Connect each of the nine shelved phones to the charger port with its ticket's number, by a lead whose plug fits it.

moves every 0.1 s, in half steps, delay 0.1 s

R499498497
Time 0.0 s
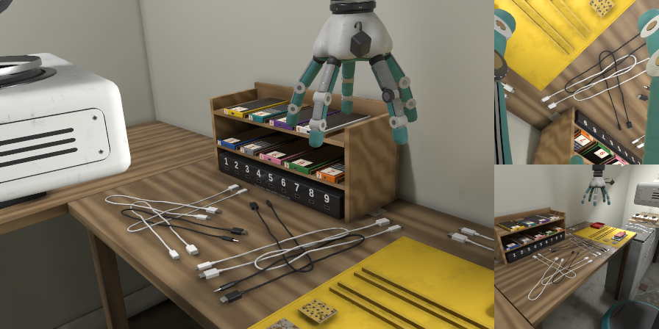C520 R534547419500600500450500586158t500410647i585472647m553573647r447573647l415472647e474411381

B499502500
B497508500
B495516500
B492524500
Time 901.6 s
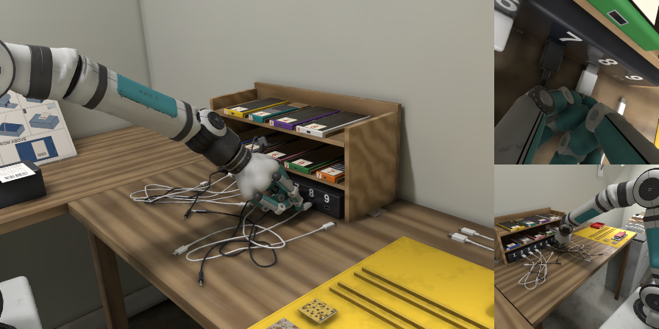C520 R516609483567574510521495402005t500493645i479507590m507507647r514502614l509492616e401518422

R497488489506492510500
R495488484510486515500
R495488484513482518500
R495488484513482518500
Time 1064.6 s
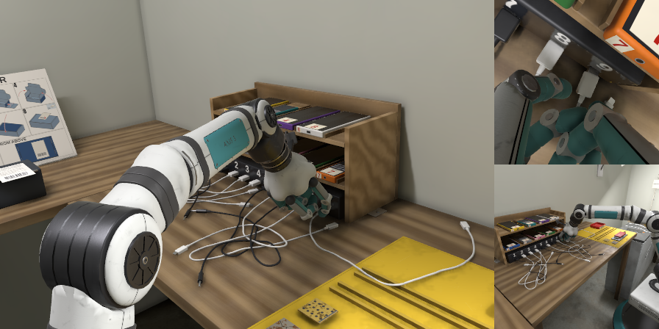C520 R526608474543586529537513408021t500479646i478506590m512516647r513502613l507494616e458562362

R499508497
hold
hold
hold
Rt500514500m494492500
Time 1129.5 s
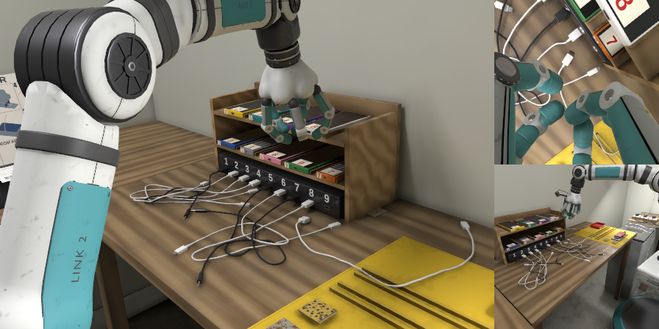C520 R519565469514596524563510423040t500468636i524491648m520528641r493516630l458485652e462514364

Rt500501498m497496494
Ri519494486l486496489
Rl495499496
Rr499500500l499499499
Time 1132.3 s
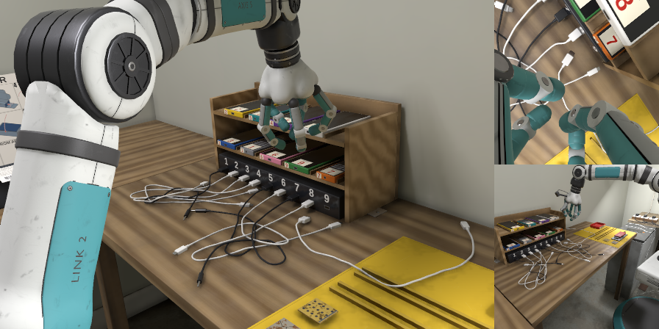C520 R519565469514596524563510423047t500470633i486505630m518524633r480528646l467489647e462514364

Ri496501493
Ri497501493
Ri497501493
Ri498501493
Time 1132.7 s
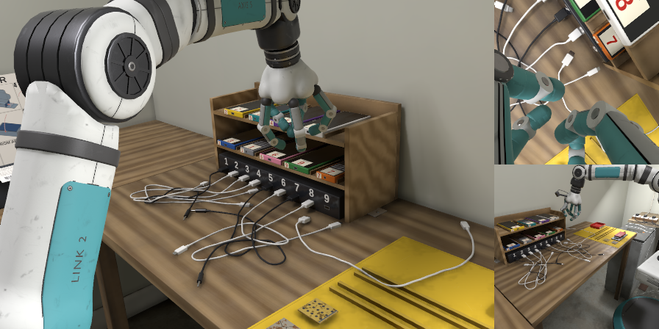C520 R519565469514596524563510423047t500470633i482506621m518524633r480528646l467489647e462514364

Ri498501493
Ri498501493
Ri499500493
Ri499500493
Ri499500493
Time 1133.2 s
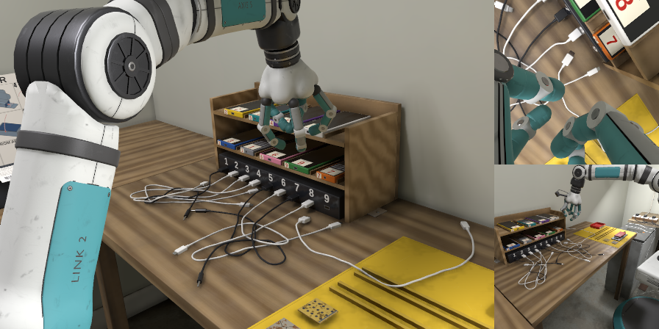C520 R519565469514596524563510423047t500470633i479507612m518524633r480528646l467489647e462514364

Ri500500493
Ri500500493
Ri500500493
Ri501500493
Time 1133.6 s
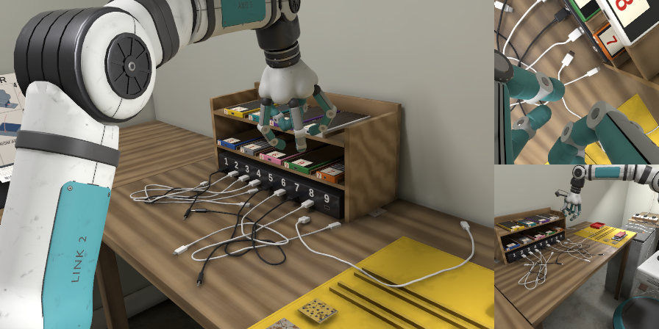C520 R519565469514596524563510423047t500470633i479507603m518524633r480528646l467489647e462514364

Ri501500493
Ri501500493
hold
hold
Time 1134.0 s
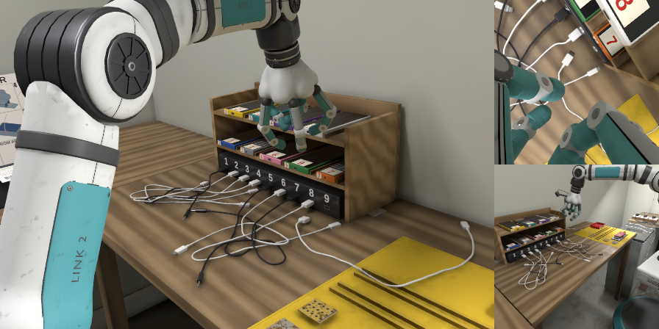C520 R519565469514596524563510423047t500470633i480507593m518524633r480528646l467489647e462514364

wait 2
Rr506492502l510503501
Rr507490501l512504500
Rr512483491l520507491
Rr513482490l520507490
Rr512483489l520506488
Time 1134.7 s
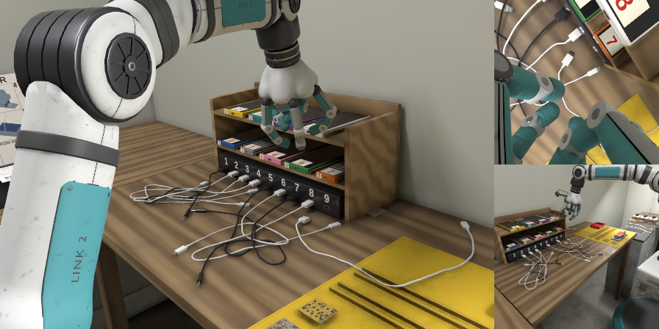C520 R519565469514596524563510423036t500470633i480507593m518524633r489515643l482495643e462514364

Rr511485487l518505487
Rr510485486l517506486
Rr508485485l515508485
Rr505484484l514509484
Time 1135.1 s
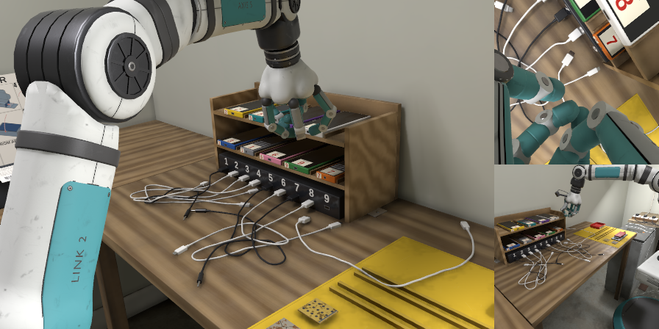C520 R519565469514596524563510423028t500470633i480507593m518524633r504504633l501494632e462514364

Rr504484484l512511484
Rr502484484l511512483
Rr501483483l510513483
R499500497r500483483l510513483
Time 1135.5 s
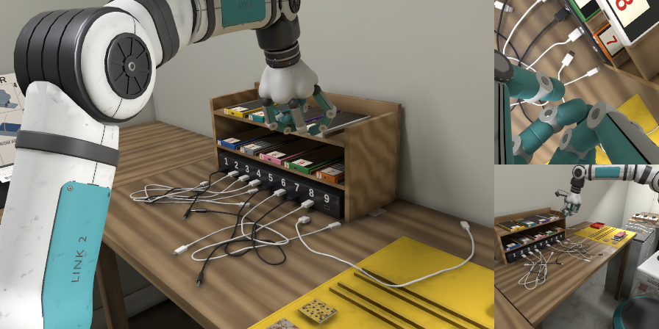C520 R519565469514596524563510423031t500471633i480507593m518524633r510502626l507492626e462514364

R499516497503498499500r500483483l509513483
R497538496505498498500r499484483l509514483
R497560496508500498500r499484483l508514483
R500578496511500497500r498484483l508515483
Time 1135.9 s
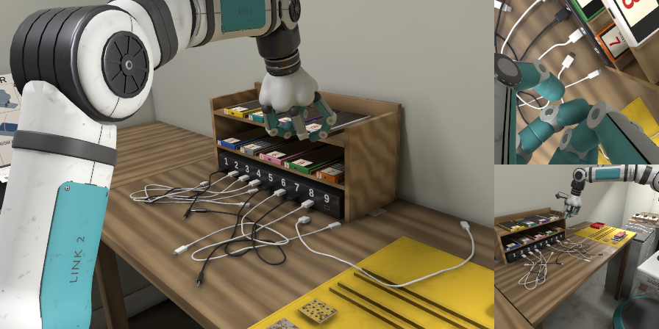C520 R518572469515595526564511424033t500470633i480507593m518524633r513500621l510491621e461512362

R500586496514500496500r498484483l508515483
R497586496514500496500r498484483l507515483
R497586496514500496500
R500584496514500496500r497484483l507515483
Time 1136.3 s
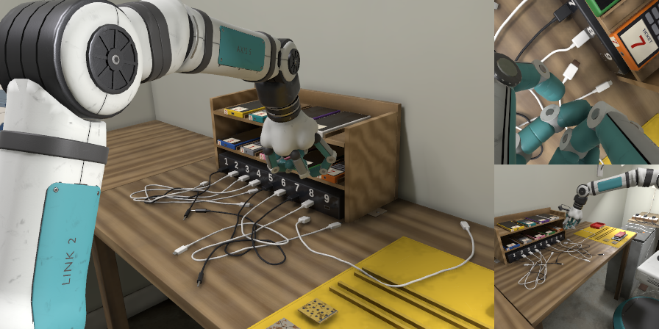C520 R518588469517593534564516425033t500470633i480507593m518524633r514500619l511491619e460511359

R500566496511502497500r497484483
R498546495508502498500
R497524496r497484483l507515483
hold
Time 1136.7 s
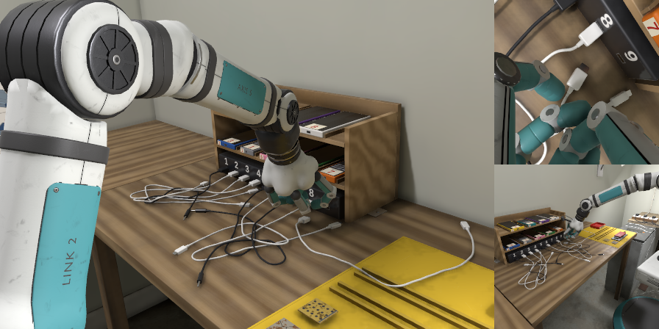C520 R518605469519589541564520426034t500470633i480507592m518524633r515500618l511491618e461511359

Ri500500501
hold
Rr498487488l505512488
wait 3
Rm496494502
hold
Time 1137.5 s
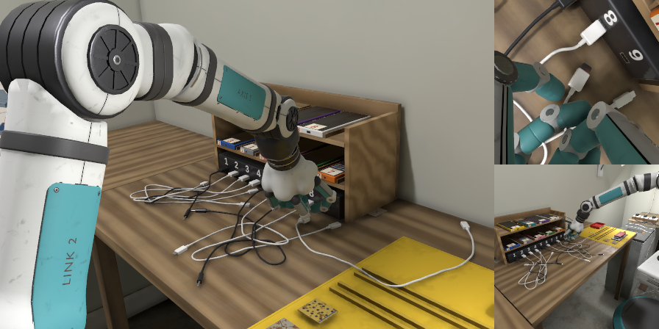C520 R518605469519589541564520426034t500470633i480507593m517524633r515500617l511490617e461511359

Rm492489492
Rm492489491
Rm492490491
Rm493490491r497488488l505512488
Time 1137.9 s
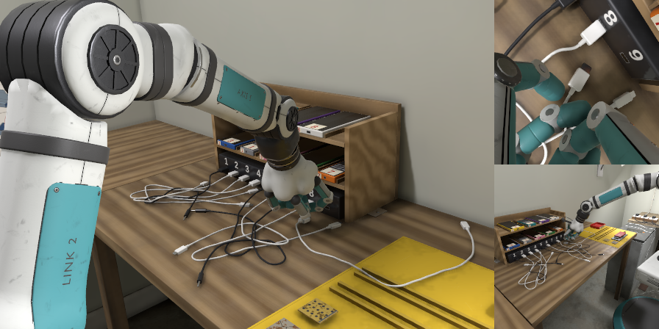C520 R518605469519589541564520426027t500470633i480507593m511515630r515500617l511490617e461511359

Rm493490490r497488487
Rm492491490l505512488
Rm492491490l505512488
Rm492491490l505512488
Rr497488487
Rm492491490l505512488
R501500498m496496496r499495495l502505495
R501508503
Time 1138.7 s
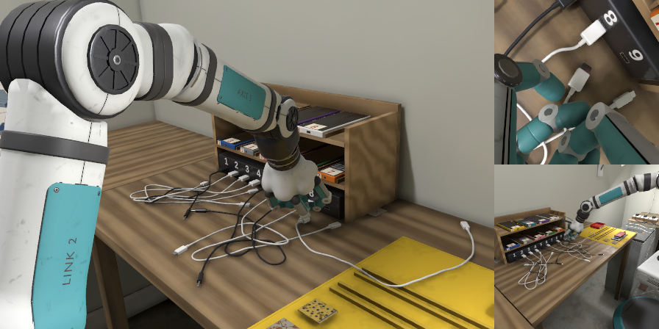C520 R518605469519589541564520426024t500470633i479507591m510512630r514499615l511489615e461511359

R502518508500502500500
R505530512m496496496
R506534515500502500500
R506530510
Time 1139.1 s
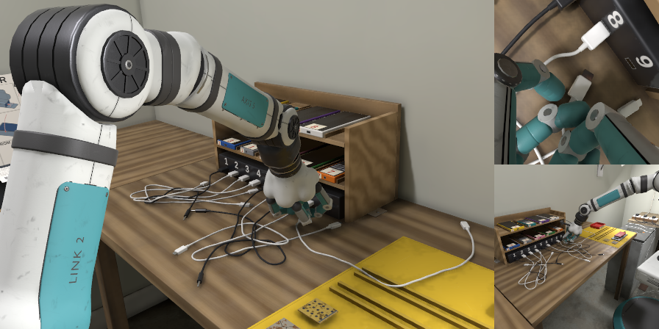C520 R519610471520589541563520425024t500470633i479507591m510512630r514500616l511489615e462513362

R504520505
R502510501
R500504500
R499500497
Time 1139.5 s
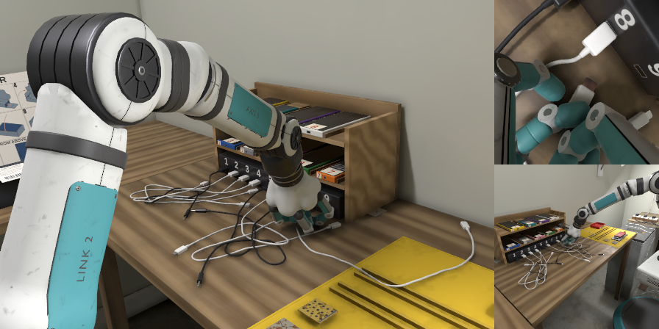C520 R520615473520589541563520425024t500470633i479507591m510512630r514500616l511489615e464515366

hold
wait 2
Rt500503504
hold
Rt500503504
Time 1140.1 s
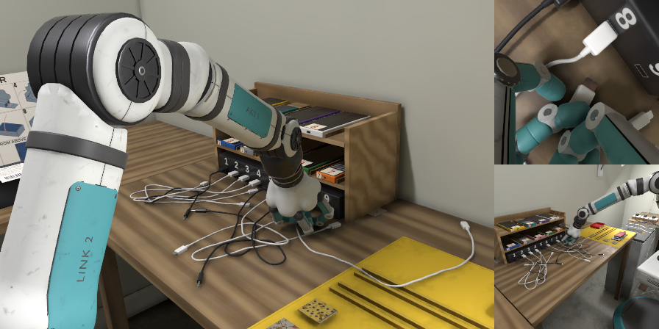C520 R520615473520589541563520425023t500471635i479507591m510512630r514500616l511489615e464515366

Rt500509497
Rt500510496
Rt500510496
Rt500509495
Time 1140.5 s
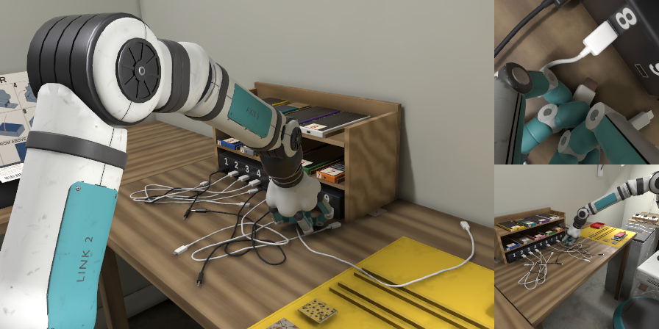C520 R520615473520589541563520425016t500482633i479507591m510512630r514500616l511489615e464515366

Rt500509495
Rt500509495m496496496
Rt500509495
Rt500509495m497496496
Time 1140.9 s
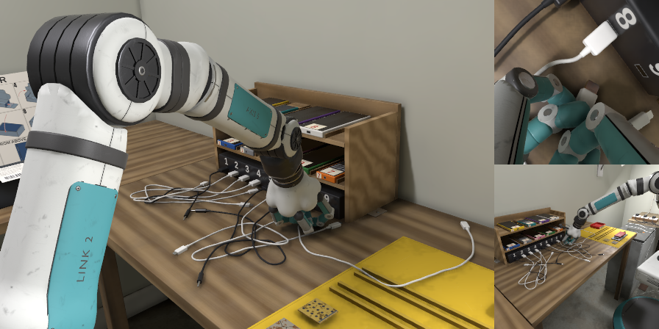C520 R520615473520589541563520425014t500486632i479507591m510514631r514500616l511489615e464515366

Rt500509495
Rt500509495
Rt500509495
R499500497
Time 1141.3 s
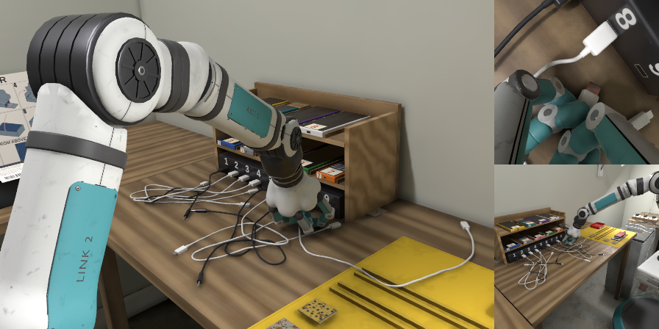C520 R520615473520589541563520425014t500488633i479507591m510515632r514500616l511489615e464515366

Rt500509494
R499502497
hold
R499504497
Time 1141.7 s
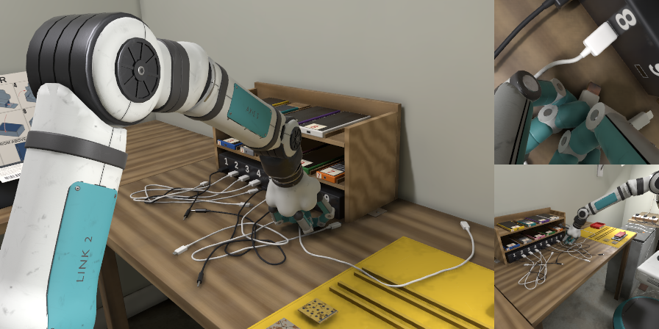C520 R520615473520589541563520425014t500489633i479507591m510516632r514500616l511489615e464515366

R499502497
R499492497
R499482497
R501474498
R501472498
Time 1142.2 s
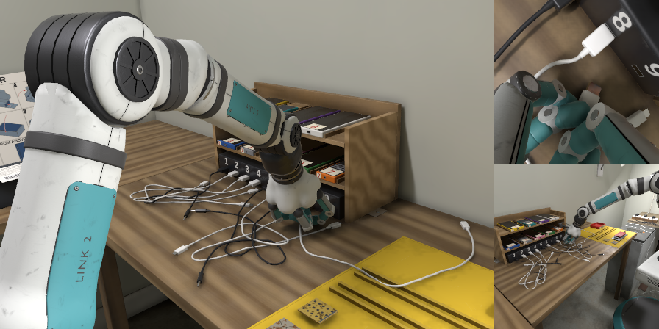C520 R520613473520589541563520425014t500489633i479507591m510516632r514500616l511489616e464515365

R499482497
hold
R499498497
hold
hold
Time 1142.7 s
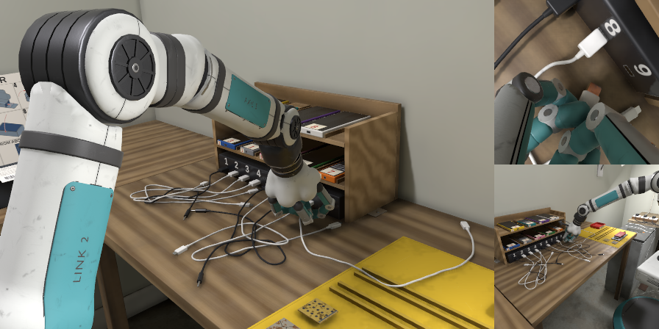C520 R520610473520589541563520425014t500489633i479507591m510517632r514500616l511489616e463514364

hold
Re498506499
R499496497
Re497514496
Re496520495
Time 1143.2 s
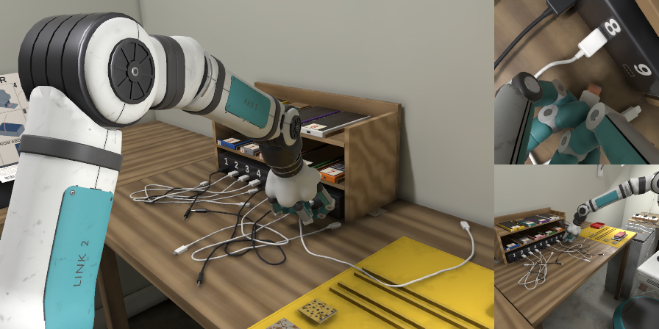C520 R520610473520589541563520425014t500490633i479507591m510517632r514500616l511489615e463515364

Re497524494
Re495524493
Re495528493
Re495532493
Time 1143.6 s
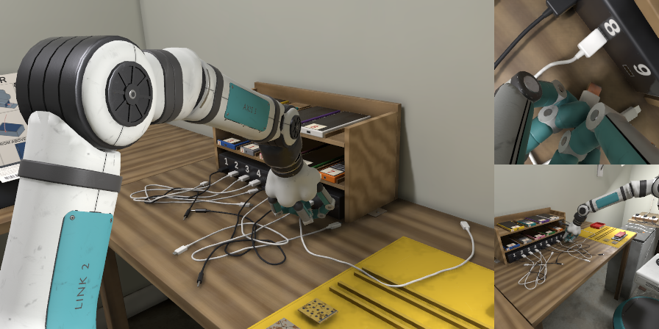C520 R520610473520589541563520425013t500490633i479507591m510517632r514500616l511489615e462519362

Re495534493
Re495536493
Re495538493
Re495538493
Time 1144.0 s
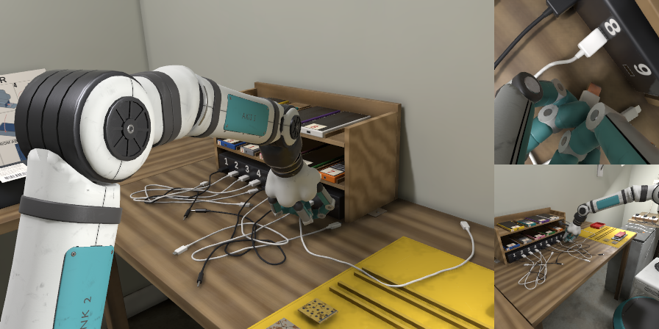C520 R520610473520589541563520425014t500489633i479507591m510517632r514500616l511489615e461529360

Re496538495
Re496538495
R500496500e497538496
Re497538496
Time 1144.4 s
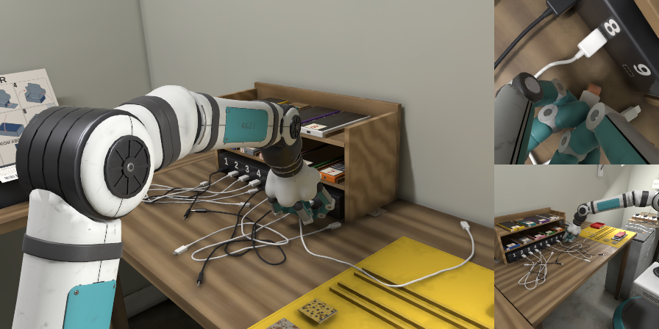C520 R520610473520589541563520425014t500490633i479507591m510517632r514500616l511489615e460537358

Re497538496
Re497538496
R499498497e497538496
Re498538499
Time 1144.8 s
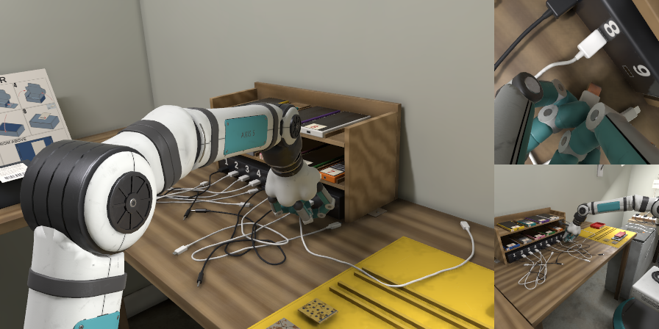C520 R520610473520589541563520425014t500490633i479507591m510517632r514500616l511489615e459545358

Re498538499
Re500534500
Re500526500
R499500497e500520500
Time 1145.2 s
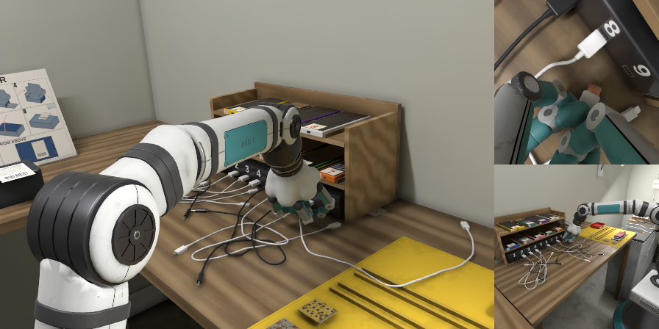C520 R520610473520589541563520425013t500490633i479507591m510517632r514500616l511489615e459553357

Re500516500
hold
hold
hold
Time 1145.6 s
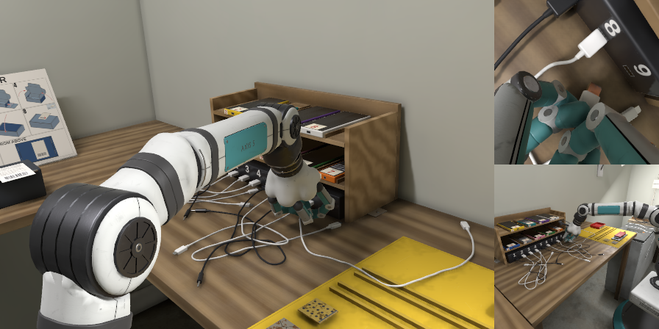C520 R520610473520589541563520425014t500490633i479507591m510517632r514500616l511489615e459555357

hold
hold
R496496482
R492494466499500497500
R486488447
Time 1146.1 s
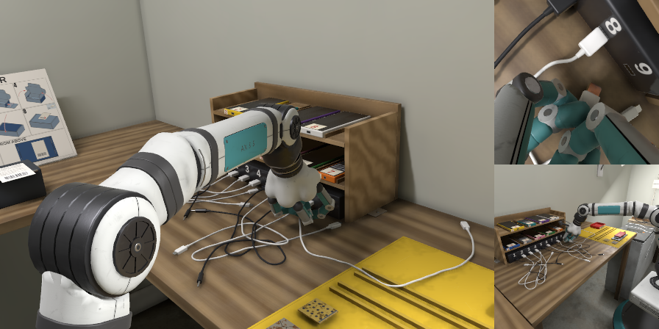C520 R520610471520589541563520425014t500490633i479507591m510517632r514500616l511489615e459554356

R487490433499500497500
R500492427
R511496431
R520498443500504500500
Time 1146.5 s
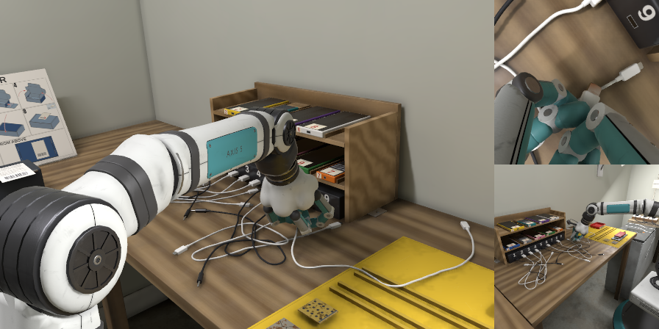C520 R518608458522589541563519425014t500490633i479507591m510517632r514500616l511489615e453550345

R524498461500508500500
R527500501497516501500
R530502537497522501500
R525504546500522500500
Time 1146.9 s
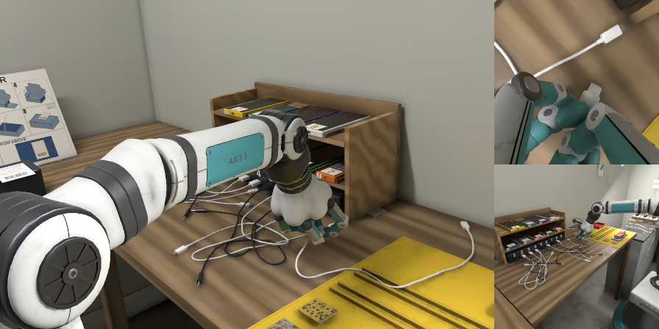C520 R524608452525589538556518419013t500490633i479507591m510517632r514500616l511489615e454551345

R517500535501518498500
R509498517
hold
hold
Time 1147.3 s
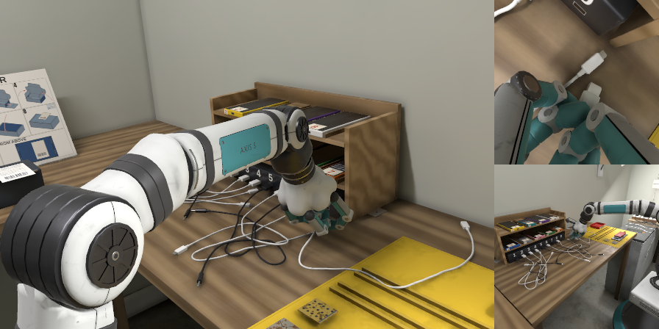C520 R528609459529589535548518414014t500490633i479507591m510517632r514500616l511489615e457552350

hold
R504500509502504501500
R511500522503506502500
R516504532503508502500
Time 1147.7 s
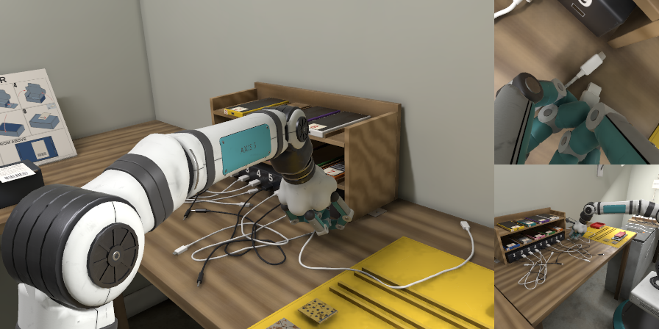C520 R529609461529589535546519413014t500490633i479507591m510517632r514500616l511489615e458553352

R520506534503510502500
R516510525503508502500
R508510511
R501508503
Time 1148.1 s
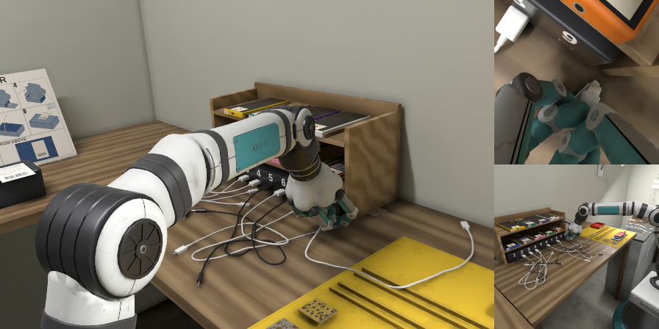C520 R532611467530589535540522411014t500490633i479507591m510517632r514500616l511489615e461555358

R498504499
R499502497
hold
hold
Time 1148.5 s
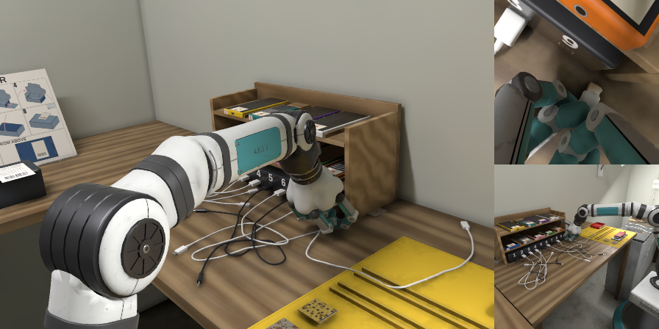C520 R532613467530589535540522411013t500490633i479507591m510517632r514500616l511489615e461555358

hold
Rt500504496i501500501m498495497r500498498l501502499
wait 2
Rr500498498
Rl501502499
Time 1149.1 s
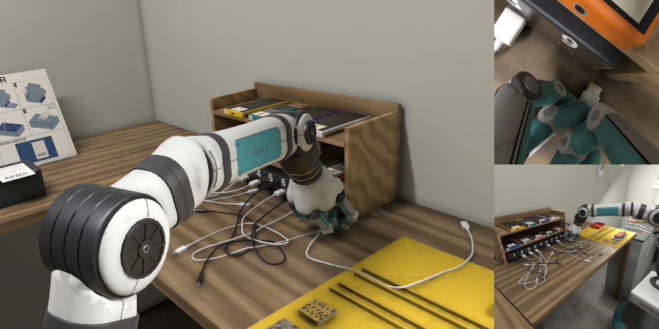C520 R532613467530589535540522411014t500489633i479507591m510517632r515501616l511489616e461555358

Rt500503498m499497498
hold
hold
Rt500499500i500499502m500501500r500498499
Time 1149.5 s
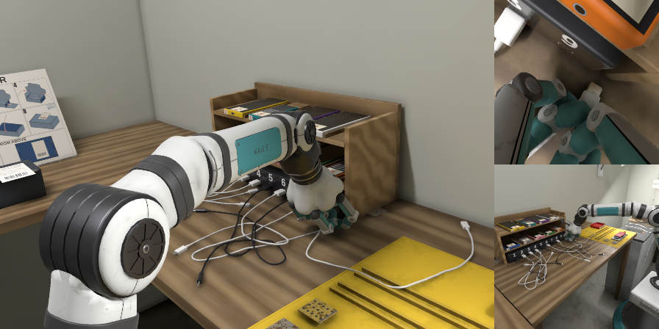C520 R532613467530589535540522411014t500489633i480507591m510517632r515501616l511489616e461555358

Rm501500500
Rt500499500m502501501
Rt500499500l501502499
Rm502501501
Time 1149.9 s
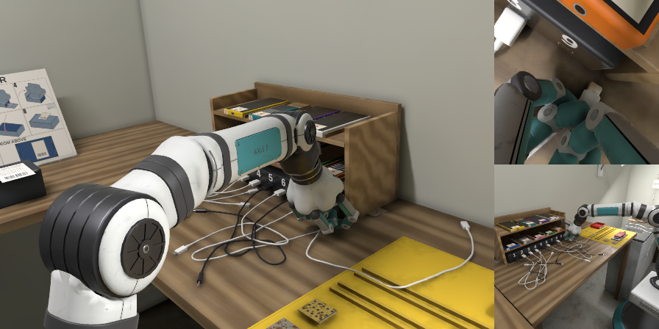C520 R532613467530589535540522411016t500488633i479507592m511518633r515501617l511489616e461555358

Rt500499500
Rt500499500
Rm501501501
Rt500499500
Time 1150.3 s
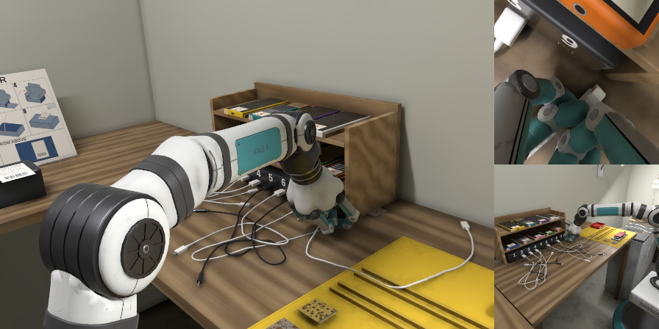C520 R532613467530589535540522411018t500487634i479506592m513518633r515501617l511489616e461555358

Rt500499500
hold
Rt500499500
Rt500499500
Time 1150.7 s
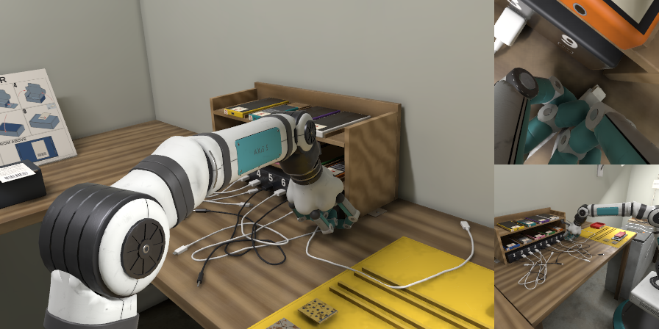C520 R532613467530589535540522411019t500486634i479506592m514519634r515501617l511489616e461555358

Rt500499500
Rt500499500
R499496497t500486504i501500501m503504506r497486485l506513486
R499490497t500481504r497485484l506515484
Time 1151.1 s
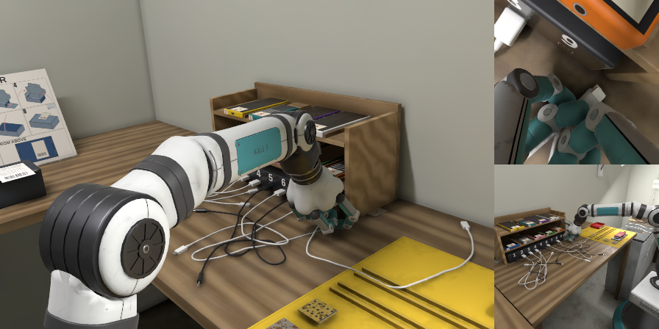C520 R532613467530589535540522411020t500485634i479506592m514519634r515501617l511489616e461555358

R497482496t500481503m503504505r497485483l506514484
R493476492499500497500t500489501m503504505l506514484
R490474485499498493500t500495500m504505505r497485483
R483478477498496487500m504505505l506514484
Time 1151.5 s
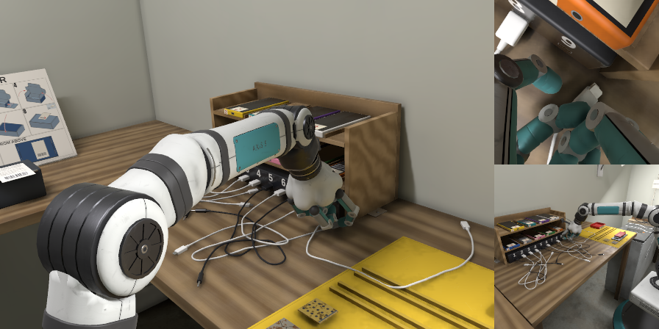C520 R532610467531588535541521411037t500464638i479507591m517524641r514500616l511490615e461555357

R477486471497494485500m503504503
R478490474497494485500m502502502
R486492481497496489500
R492496489498498495500
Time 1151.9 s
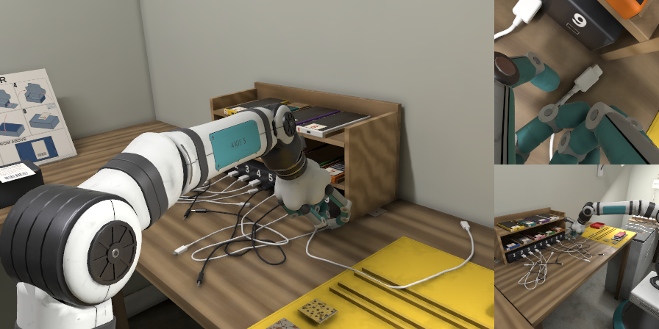C520 R527606461539585535547515413043t500463638i479507590m521529646r514500615l511490615e455551349

R498498495
hold
hold
Rt500491501m493491500
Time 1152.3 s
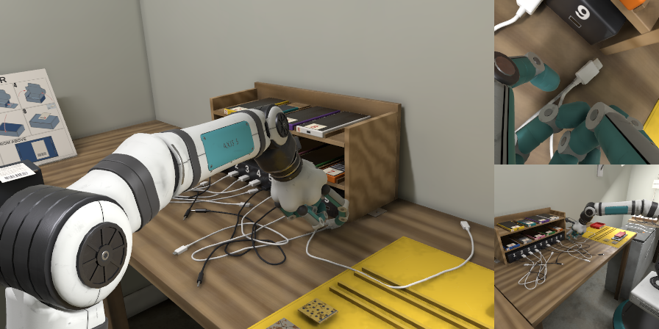C520 R527606461540585535547514413043t500463638i479507590m522529646r514500615l511490615e454551349

Rt500512499m494492502
Rt500524498m493491501
Rm494492499
Rt500513499
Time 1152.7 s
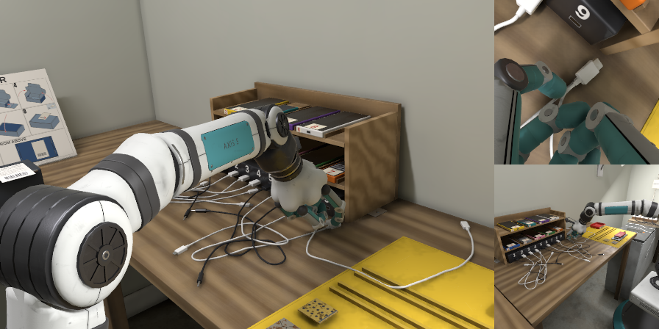C520 R527606461540585535547514413023t500481637i479507590m515520648r514500615l511490615e454551349

Rt500503501
Rt500500502
Rt500499502
Rt500499502
hold
Rt500499501
Rt500499501
Rt500489502m505507500
Rt500479502
